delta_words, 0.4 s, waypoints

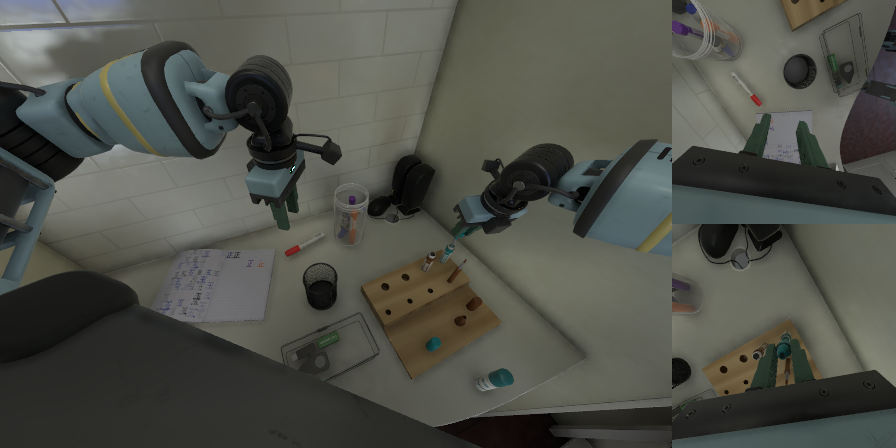R 301 408 344, -4 97 24, 99 1 14, 20. L -91 306 298, 0 100 -1, -25 -1 -97, 36. Base. Head 19 48. Camera 570, 0 74 67, 100 0 0

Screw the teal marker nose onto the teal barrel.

R down 4 away 1 tipaway 0 close 20 L near 1 B500500500 E499500
